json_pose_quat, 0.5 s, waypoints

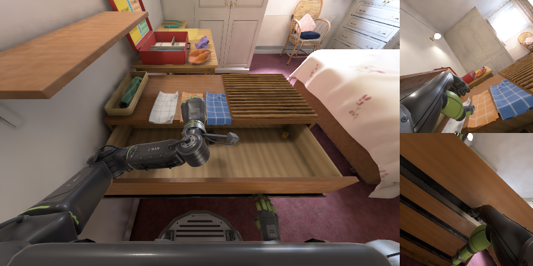R 231 -253 465, 72 1 -69, 69 1 72, 96, tips 15 -12 123, 22 104 125, 4 102 126, -12 102 123, -28 105 102. L 489 0 815, 72 -3 -69, -69 -6 -72, 30, tips 15 -25 124, 21 -69 125, 4 -69 126, -13 -70 122, -27 -71 109. Base. Head 0 50. Camera 98 0 1153, 64 0 -77, 0 -100 0
{"right": {"position": [0.231, -0.253, 0.465], "rotation": [0.274, 0.647, 0.655, 0.279], "gripper": 0.096, "thumb": [0.015, -0.012, 0.123], "index": [0.022, 0.104, 0.125], "middle": [0.004, 0.102, 0.126], "ring": [-0.012, 0.102, 0.123], "little": [-0.028, 0.105, 0.102]}, "left": {"position": [0.489, 0.000, 0.815], "rotation": [0.259, -0.667, 0.633, -0.295], "gripper": 0.030, "thumb": [0.015, -0.025, 0.124], "index": [0.021, -0.069, 0.125], "middle": [0.004, -0.069, 0.126], "ring": [-0.013, -0.070, 0.122], "little": [-0.027, -0.071, 0.109]}, "base": [0.000, 0.000, 0.000], "head": [0.000, 0.873]}

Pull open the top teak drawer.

{"right": {"position": [0.209, -0.252, 0.463], "rotation": [0.302, 0.640, 0.639, 0.301], "thumb": [0.015, -0.011, 0.123], "index": [0.021, 0.096, 0.127], "middle": [0.004, 0.107, 0.125], "ring": [-0.010, 0.094, 0.124]}, "left": {"position": [0.488, 0.001, 0.816], "gripper": 0.029, "thumb": [0.015, -0.024, 0.124], "middle": [0.004, -0.069, 0.125], "little": [-0.028, -0.071, 0.109]}, "base": [-0.001, 0.000, -0.002], "head": [-0.002, 0.874]}
